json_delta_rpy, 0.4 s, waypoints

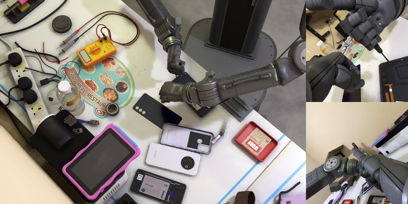R 425 -69 129, 34 94 6, 92 -35 15, 0, tips 59 78 67, 19 36 49, 5 34 43, -10 33 39, -23 30 41. L 488 -123 38, 0 -21 -98, 0 98 -21, 6, tips 13 -26 104, 13 -53 105, 6 -37 63, -8 -34 55, -18 -33 50. Base. Camera 1045 67 1380, -36 -16 -92, -34 94 -3

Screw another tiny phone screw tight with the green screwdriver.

{"right": {"position": {"x": 0.1, "y": -0.7, "z": 4.3}, "rotation": {"roll": 0.2, "pitch": 0.0, "yaw": 0.0}, "thumb": {"thumb_x": -4.6, "thumb_y": 2.9, "thumb_z": -0.1}, "index": {"index_x": -0.5, "index_y": 1.5, "index_z": -2.3}, "middle": {"middle_x": -0.2, "middle_y": 2.4, "middle_z": 0.6}, "ring": {"ring_x": -0.2, "ring_y": 1.6, "ring_z": -0.2}, "little": {"little_x": -0.1, "little_y": 0.9, "little_z": -1.1}}, "left": {"position": {"x": 0.0, "y": -0.2, "z": 0.0}, "grip": 0.07, "thumb": {"thumb_x": 0.0, "thumb_y": 0.1, "thumb_z": 0.0}, "index": {"index_x": -0.2, "index_y": 0.8, "index_z": -0.7}, "ring": {"ring_x": 0.0, "ring_y": 0.1, "ring_z": 0.0}, "little": {"little_x": 0.2, "little_y": 0.0, "little_z": 0.0}}, "base": {"forward": 0.0, "left": -0.2, "turn_left": 0.0}}
